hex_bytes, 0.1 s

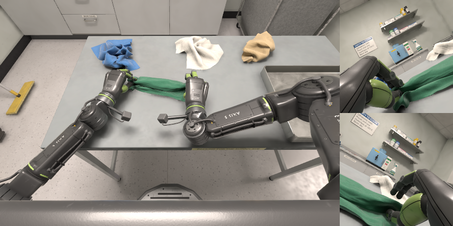R 70 477 426, -2 63 78, 12 -77 63, 28, tips 15 25 125, 24 68 126, 6 69 126, -10 40 65, -22 39 59. L -150 485 459, 32 63 71, -11 77 -63, 0, tips 15 -38 125, 26 -48 125, 7 -49 125, -10 -43 56, -22 -42 51. Base. Head 0 58. Camera 1327, 0 85 53, 100 0 0

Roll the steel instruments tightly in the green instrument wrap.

8088017FE800800800BAC80180E801800800800800800800800800800800800800800800800800800800FFF800800800800800800800800800800800800800800800800800800800800
